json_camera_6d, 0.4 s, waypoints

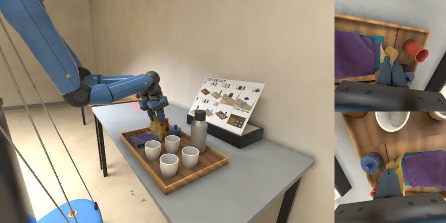R -28 44 842, 20 89 41, -82 38 -43, 2. L -85 39 929, 21 88 42, 82 -39 42, 7. Base. Camera 1233, 2 -95 -30
{"right": {"position": [-0.028, 0.044, 0.842], "rotation": [0.540, 0.253, -0.803, -0.817, 0.385, -0.428], "gripper": 0.002}, "left": {"position": [-0.085, 0.039, 0.929], "rotation": [-0.538, -0.254, 0.804, 0.817, -0.393, 0.422], "gripper": 0.007}, "base": [0.000, 0.000, 0.000]}

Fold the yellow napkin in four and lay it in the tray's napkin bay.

{"right": {"position": [-0.068, 0.071, 0.825], "rotation": [0.544, 0.249, -0.801, -0.795, 0.461, -0.396], "gripper": 0.001}, "left": {"position": [-0.120, 0.061, 0.913], "rotation": [-0.537, -0.250, 0.806, 0.796, -0.466, 0.386], "gripper": 0.006}, "base": [0.000, 0.000, 0.000]}
